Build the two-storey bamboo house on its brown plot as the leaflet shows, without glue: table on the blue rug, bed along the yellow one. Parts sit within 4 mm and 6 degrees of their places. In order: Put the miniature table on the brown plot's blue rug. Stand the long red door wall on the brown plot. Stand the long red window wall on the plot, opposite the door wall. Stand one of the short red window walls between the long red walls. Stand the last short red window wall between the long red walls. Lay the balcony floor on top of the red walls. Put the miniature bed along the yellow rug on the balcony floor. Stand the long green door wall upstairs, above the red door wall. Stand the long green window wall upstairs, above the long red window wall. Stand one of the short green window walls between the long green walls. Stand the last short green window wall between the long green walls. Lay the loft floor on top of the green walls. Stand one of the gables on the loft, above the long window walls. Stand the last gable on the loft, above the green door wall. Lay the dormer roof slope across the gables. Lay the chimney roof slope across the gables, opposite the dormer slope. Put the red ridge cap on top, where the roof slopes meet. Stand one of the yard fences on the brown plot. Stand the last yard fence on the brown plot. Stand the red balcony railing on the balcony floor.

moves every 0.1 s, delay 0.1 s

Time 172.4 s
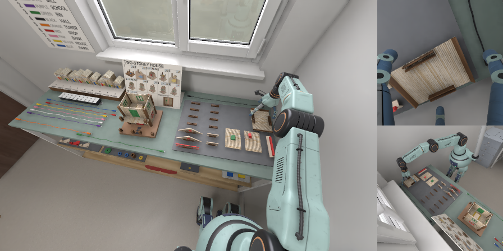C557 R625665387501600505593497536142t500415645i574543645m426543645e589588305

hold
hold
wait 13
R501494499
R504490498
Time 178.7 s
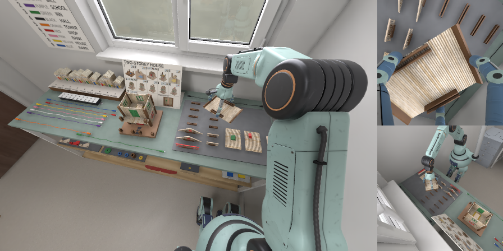C557 R539635374496600505516495599131t500422647i555532649m432539647e548538291

R441484494499479500500
R441484494500478501500
R440485493500477501500
R444488493500478501500
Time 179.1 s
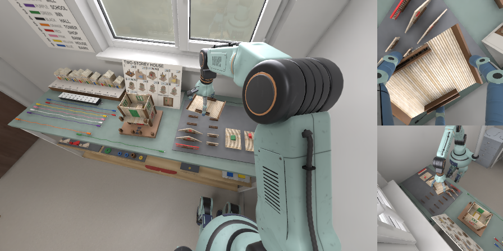C557 R513628372495600503483496599131t500422647i555532649m432539647e537538290

R449491495500481501500
R462496496500488500500
R475502497
R489502499
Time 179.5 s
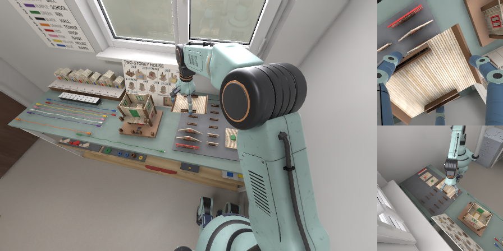C557 R494625369495600502461496592131t500422647i555532649m432539647e529541291

R497501500
hold
hold
B500501500
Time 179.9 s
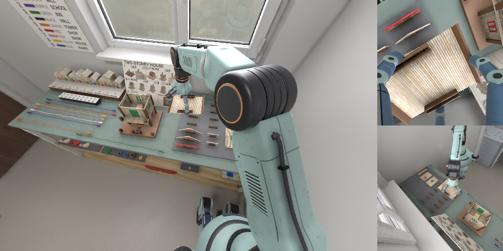C557 R492626369494600502461496592131t500422647i555532649m432539647e529541291

B500504500
B500507500
B499511500
B499516500
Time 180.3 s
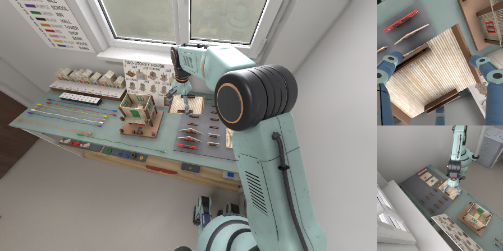C557 R492626369494600502461496592131t500422647i555532649m432539647e528541291

Rt501506502m506491502 B499520500
Rt501506502 B499523500
Rt501507502 B499525500
Rt501507502 B499528500
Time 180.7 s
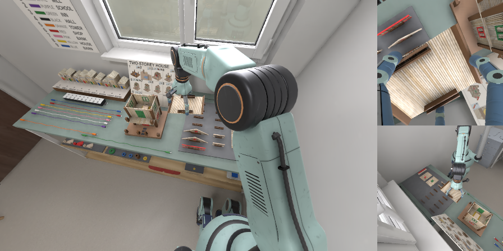C557 R492626369494600502461496592131t500422647i555532649m432539647e529541291

Rt501507502 B498531500
Rt501507502 B498534500
Rt501507502 B498535500
Rt502507502 B499537501
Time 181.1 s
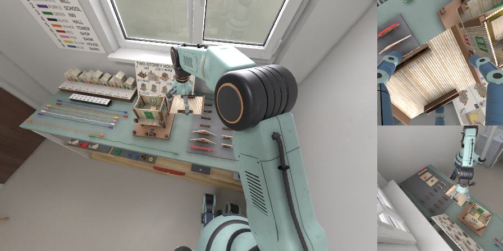C557 R492626369494600502461496592131t500422647i555532649m432539646e529541291

Rt502507502 B499538501
Rt502507502 B498538500
Rt502507502 B498539500
Rt502507502 B498538500
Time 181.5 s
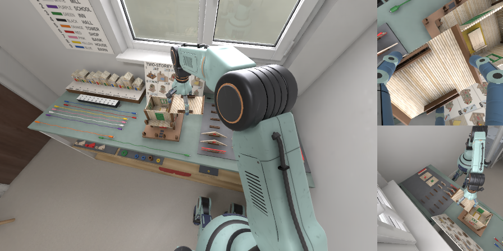C557 R492626369494600502461496592131t500422647i555532649m432539646e529541291

Rt502506502 B498537500
Rt502506502 B498537500
Rt502507502 B498536500
Rt502507502 B499533500
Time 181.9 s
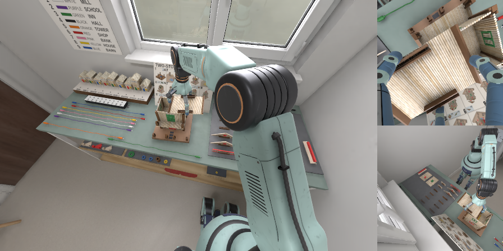C557 R492626369494600502461496592131t500422647i555532649m432539646e529541291

Rt502507502 B499530500
Rt502507502 B499528500
Rt502507502 B499526500
Rt502507502 B499522500
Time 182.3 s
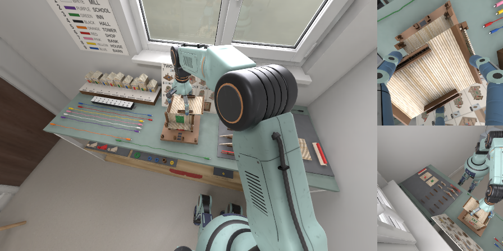C557 R492626369494600502461496592131t500422647i555532649m432539646e529541291

Rt502507502 B499519500
Rt502506502 B499515500
Rt502506502 B499512500
Rt502507502 B499508500
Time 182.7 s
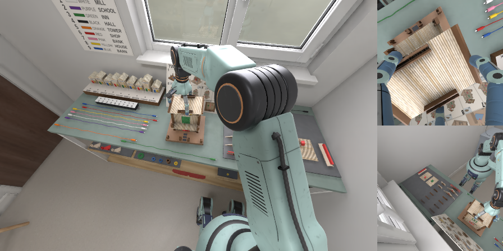C557 R492626369494600502461496592131t500422647i555532649m432539646e529541291

Rt502507502
Rt502507502
Rt502507502
Rt502507502
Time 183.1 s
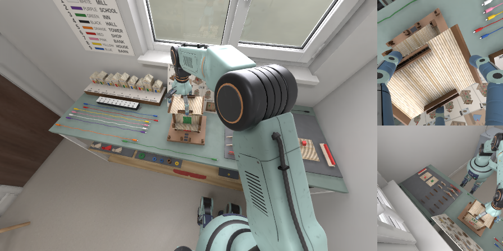C557 R492626369494600502461496592131t500422647i555532649m432539646e528541291

Rt502507502
Rt502506502
Rt502506502
Rt502507501
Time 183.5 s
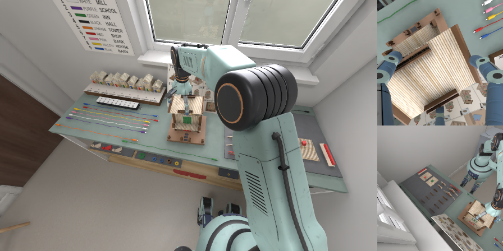C557 R492626369494600502461496592131t500422647i555532649m432539646e529541291

Rt502507501
Rt502506502
Rt502506502
R503501501500500503500t502507502m507492503
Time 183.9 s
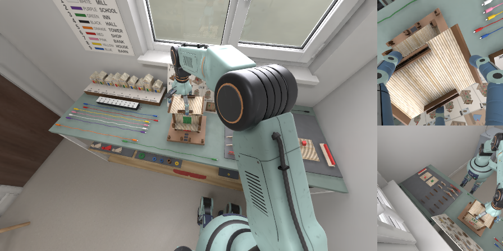C557 R492626369494600502461496592131t500422647i555532649m432539646e529541291

R506503501500500506500t502507502
R508505501500500507500t502506502
R507506502501500507500t501506502
R503507501t501506502
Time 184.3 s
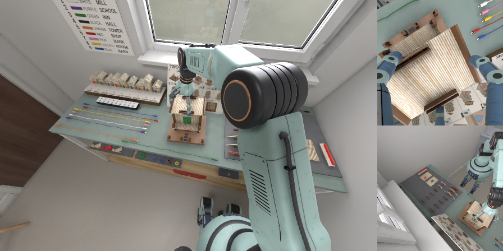C557 R494628370485599503462492592131t500422647i555532649m432539647e532540291

R501508500t502507502
R500506500t502507502
R500502500t502507502
Rt502507502
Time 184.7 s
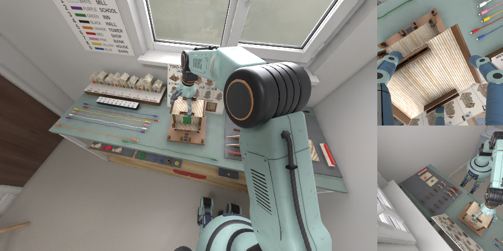C557 R494630370484599503462491592131t500422647i555532649m432539647e533540291

R500501500t501507502
Rt501506501
Rt501503501m503497501
R500501500500500501500t500499500m499500500
Rt500497500i502501500m498501500
Rt500496500i505503501m496502500
Rt500491497i514508497m492504496
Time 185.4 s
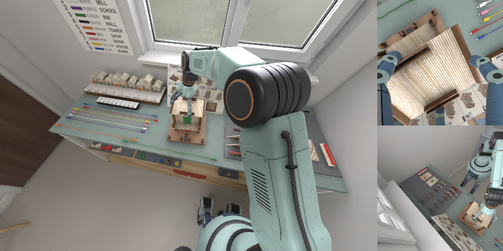C557 R494630370483599502462491592136t500419647i557533650m430540646e533540291

Rt500494497i515508496m494503497
Rt500497498i512507495m498501498
hold
Rt500501500i504502498
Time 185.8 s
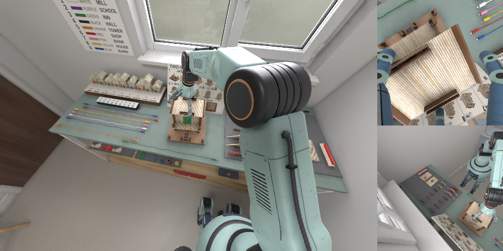C557 R494630370483599503462491592142t500413644i572542646m424543644e533540291

hold
hold
hold
R500492500
R500482500
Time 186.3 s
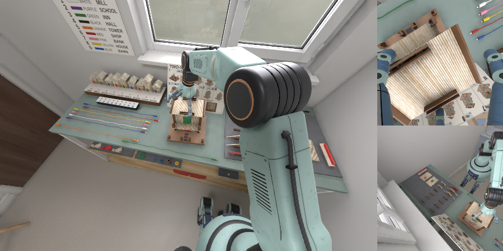C557 R494629370483599503462491592142t500413644i575543644m425543643e533540291

R503478499
R507481498t500504502i497499501m500501500
R520487494500498499500t500514502i489494502m508496503
R535493489500496498500t500513502
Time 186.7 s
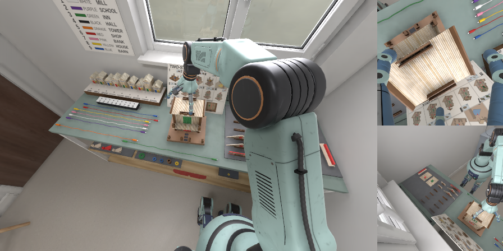C557 R499621369484599503461491591142t500419646i570541646m427543644e536536288

R547496485499493498500i490494501
R554498482499490497500t500505500i489494500m512493501
R557499482500490496500t500506500i490494500m511493500
R557499482500490496500t500506500i490494500m510494500
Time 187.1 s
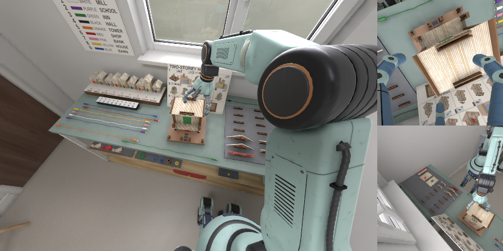C557 R521620361487599501449493586119t500431647i556533647m440534647e545528281

R557500482499491496500t500506500i489494500m510494500
R557500482499491496500t500506500i489494500m511494500
R558500482500491496500t500507500i490494500m511494500
R557501481500491496500t500508500i490494500m510494500
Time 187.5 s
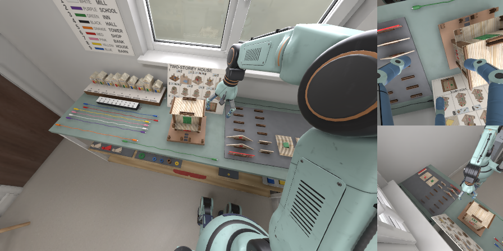C557 R546620353492600500437495578095t500439647i544525647m453527647e554522275

R556505482500491496500t500509500i490494500m511494500
R556510482500491496500t500509500i490494500m510494500
R550518484501491496500t500509500i490494500m510494500
R544526486501491496500t500510500i490494500m510494500
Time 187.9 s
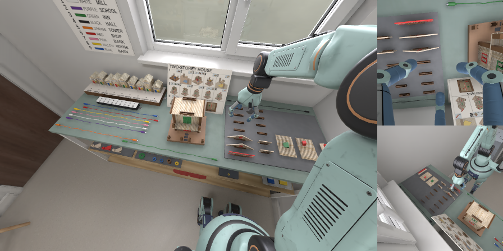C557 R570625346497600500427498568069t500450647i532518647m465520647e560520271

R534532489500494497500t500512500i490494500m510494500
R525536492500498498500t500512500i490494500m511494500
R517538495t500512500i491495500m511494500
R511540496t500512500i495497500m510495500
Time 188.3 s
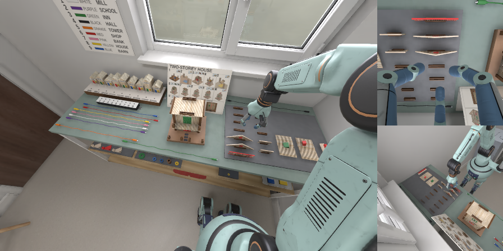C557 R582640342499600500423500564040t500465647i520512647m477513647e565524275

R506541497t500512500i497498500m505497500
R502542499t500510500m501499500
R501537500t500503499i494497498m506496498
R500529500t500505500i499500500m501499500
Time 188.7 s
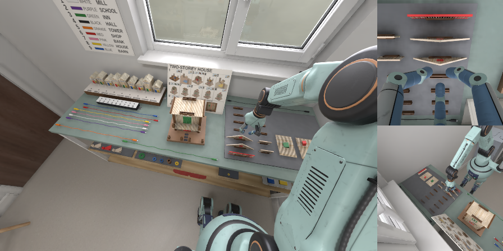C557 R583657341500600500423500564025t500478647i516509646m483510647e568532284

R500517499t500503499i496498498m504498498
Rt500501500i502501500m499501500
Rt500501501i502501501m499501501
R500500500t500501500m498501501
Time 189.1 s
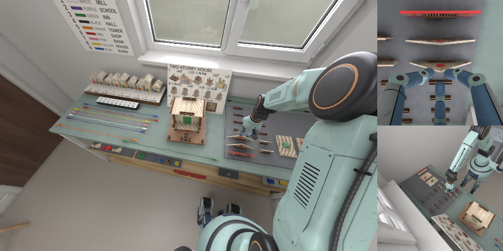C557 R583662341500600500423500564022t500480647i516509646m484509646e569534286

Rt500501500
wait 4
R499510500
R499521499500499499500
R499524499
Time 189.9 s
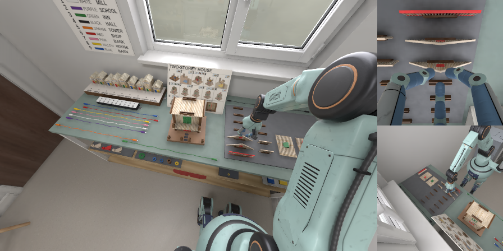C557 R583665341500600500423500564022t500481646i517510647m484509646e569536288

R500521500
R500512500
R500504500
hold
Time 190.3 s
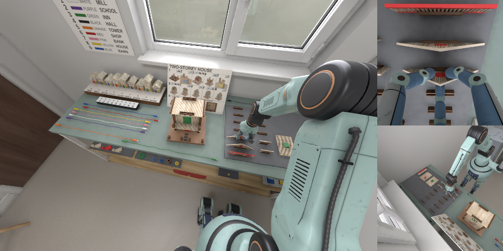C557 R583672341501600500423500564022t500481646i517510647m484509646e569540291

Rt500505500i495497500m504498500
hold
Rt500505500i495497500m504498500
Rt500505500i495497500m504497500
Rt500505500i495497500m504497500
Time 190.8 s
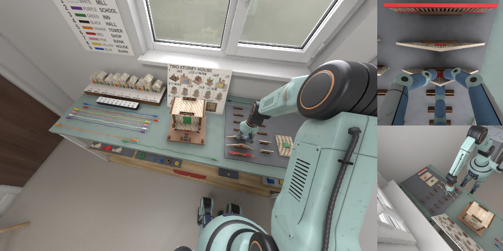C557 R583672341501600500423500564012t500486647i512507647m487507647e569540291

Rt500505500i495497499m504497500
Rt500505500i494497499m501500500
Rt500505500i499500499m500500499
Rt500504498i494497497m507496497
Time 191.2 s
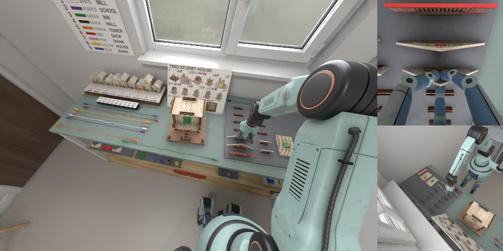C557 R583672341501600500423500564004t500491647i507504647m488507648e569540291

Rt500511492i484491489m518490489
Rt500518487i476486481m527484481
Rt500521486i474485478m529483478
Rt500520487m528484478
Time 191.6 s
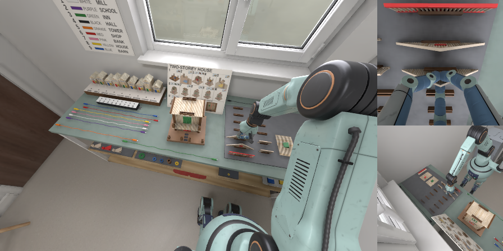C557 R583672341501600500423500564000t500493645i505502645m491505646e569540291

Ri475486479
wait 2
R500491500
R500479500
R500466500
R500456501
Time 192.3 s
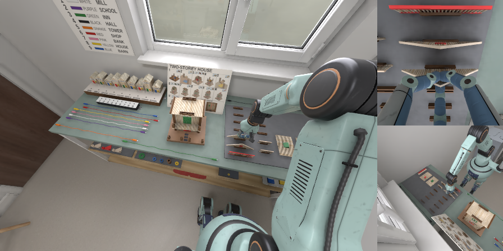C557 R583666341501600500423500564000t500493645i505502645m491505646e568535287

R500447501
R499442501
R495441503
R490441505
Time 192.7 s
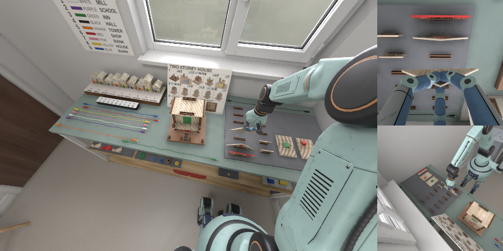C557 R583643341501600501423500564000t500493645i505502645m491505646e565523275

R481445510
R472451515
R461462520500499500500
R454473524
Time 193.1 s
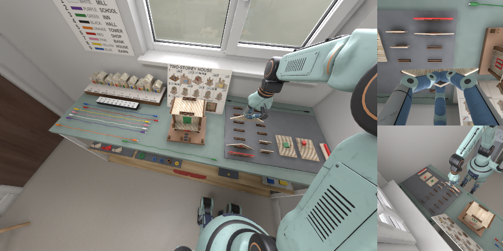C557 R573619346501600501423500564000t500493645i505502645m491505646e559519269

R449485526500499501500
R447493527501499501500
R445498528
R446500527501499500500
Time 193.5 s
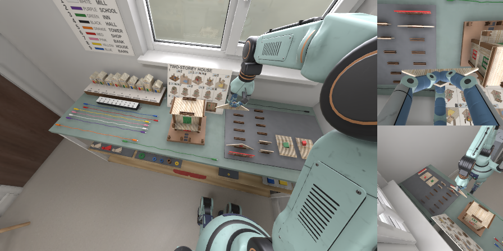C557 R551613357501600501422500563000t500493645i505502645m491505646e552523276

R446501527
R445501528501499501500
R445501528
R446502527501499501500
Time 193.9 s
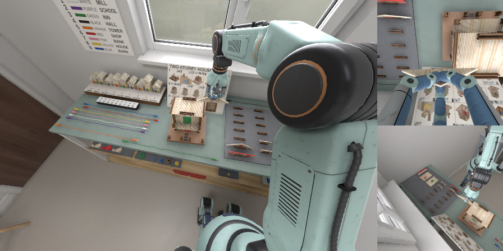C557 R527613370501600502421500562000t500493645i505502645m491505646e542533287

R451504525
R456505522501499501500
R467507516
R478509511
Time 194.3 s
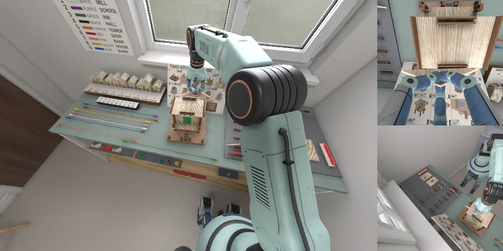C557 R507615380501600502421499561000t500493645i505502645m491505646e532548296

R489506506501500500500
R497502502
hold
hold
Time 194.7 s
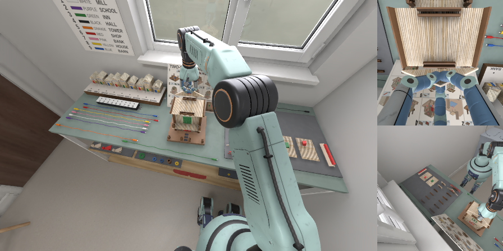C557 R502617382501600503421499561000t500493645i505502645m491505646e530551298

R501506500501502501500
R502512499502503502500
R502512499
R501510500
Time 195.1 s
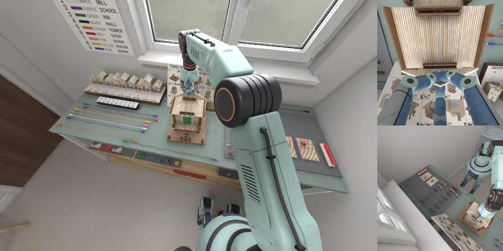C557 R503620382499600505422496563000t500493645i505502645m491505646e531549297

R500510500
R499509500
R500505500
hold
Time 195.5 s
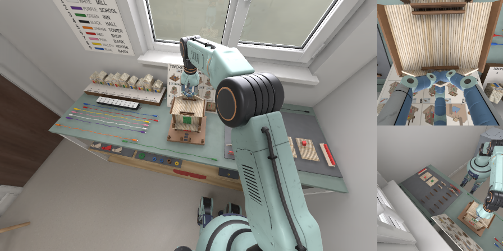C557 R503624382499600505422496563000t500493645i505502645m491505646e531549297

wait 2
Rt500510494i486493491m515491491
Rt500501500i499500500m501500500
Rt500498500i502501500m498501500
Rt500496500i503502500m497502500
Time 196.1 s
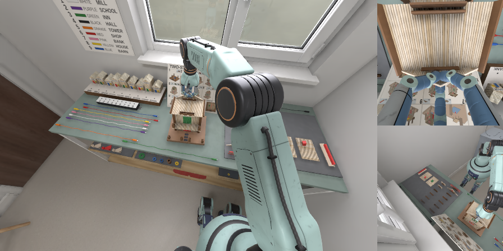C557 R503624382499600505422496563002t500492646i506503646m489506647e531549297

Rt500491500i508505500m493504499
Rt500491500i508506500m493504499
Ri507505501m496502500
Rm499500500
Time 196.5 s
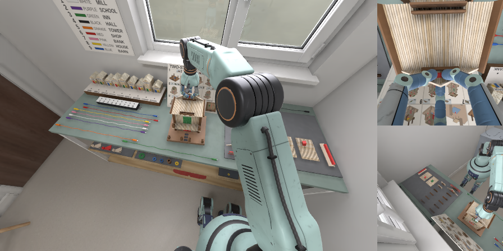C557 R503624382499600505422496563019t500483646i514508646m483510646e531549297

R500494500
R500483500t500499501
R502478498
R508481494m501500500
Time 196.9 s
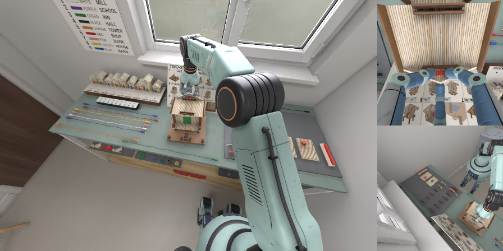C557 R503620382499600505422496563022t500481647i516509647m483510646e531548296

R520487486499501500500
R534492477
R544496469
R549498465499500500500
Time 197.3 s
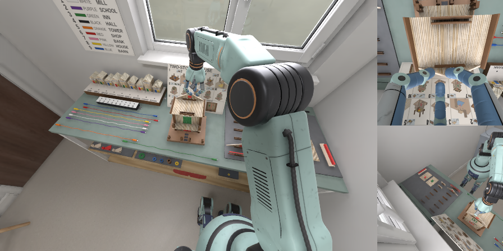C557 R514615374499600505423496563022t500481647i516509647m484510646e539534287

R552499463
R552500464498500499500
R552500464
R551500464
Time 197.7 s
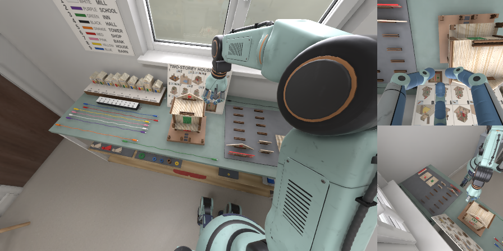C557 R536615358499600503423497563022t500481647i516509647m484510646e550521274

R552500464
R553501464498501499500
R550506465
R549515466
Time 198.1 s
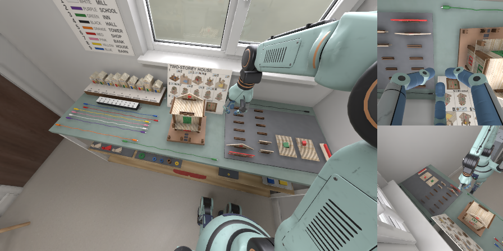C557 R559615342499600502423498564022t500481647i516509647m484510646e557514262

R543523470498500499500
R535530476
R526536482
R518539487
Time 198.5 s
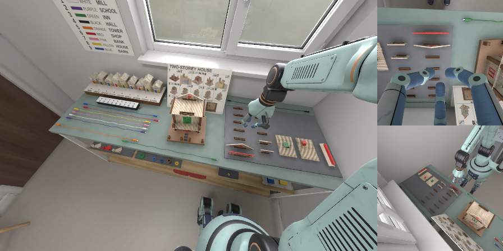C557 R576627330499600501423499564022t500481647i516509647m484510646e561514261

R512542492
R507544495
R504544498
R501545499
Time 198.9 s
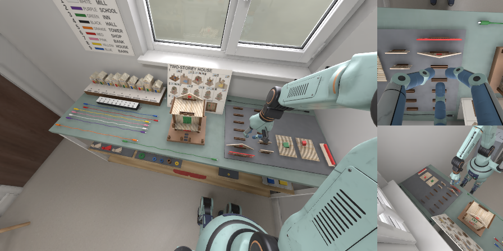C557 R580645327500600500423500564022t500481647i516509647m484510646e565521271

R500540500
R499533500
R500521499
R500509499
